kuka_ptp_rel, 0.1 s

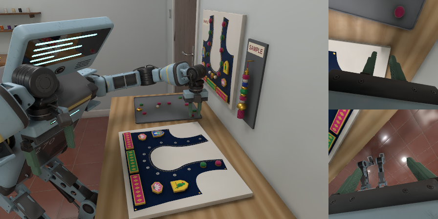R joints 151 51 -76 125 -55 107 -99, 357 -213 219, 0 0 -100, 0 -100 0, 110. L joints 123 58 -75 80 -93 103 -39, 575 439 73, 0 0 -100, 87 50 0, 32. Torso joints 275. Base. Camera 811 -576 590, -33 84 -43, 93 36 -1

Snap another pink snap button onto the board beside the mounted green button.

L: PTP_REL {A1 -0.75, A2 2.19, A3 0.20, A4 -0.20, A5 -0.20, A6 -0.58, A7 -2.42}
